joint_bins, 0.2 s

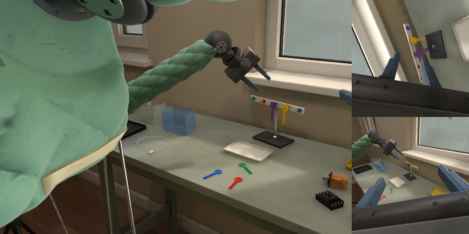R joints 43 97 -78 128 -127 -28 3, 568 -416 358, 71 70 -7, 70 -68 21, 110. L joints 32 16 -36 104 28 -71 86, 842 -21 250, 60 -43 -68, -41 56 -72, 42. Torso joints 825. Camera -208 -573 574, 69 63 -35, 66 -75 -5

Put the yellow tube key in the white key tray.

128 128 128 128 128 128 128 255 146 128 107 114 126 119 101 98 128
